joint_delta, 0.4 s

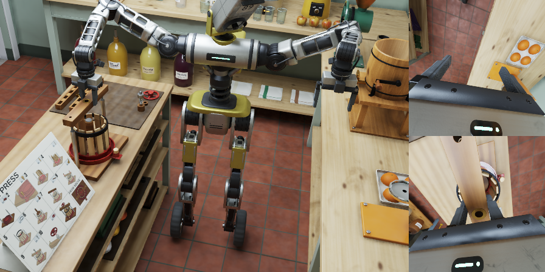R joints 25 118 -39 109 111 -73 11, 286 -506 270, 0 -1 -100, 17 99 -1, 41. L joints -7 119 21 95 120 -98 15, 366 424 427, 0 0 -100, 0 100 0, 110. Torso joints 482. Base. Camera 1766 106 1273, -80 -7 -60, -13 99 5

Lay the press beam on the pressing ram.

R497494491502491512501490 B500500500
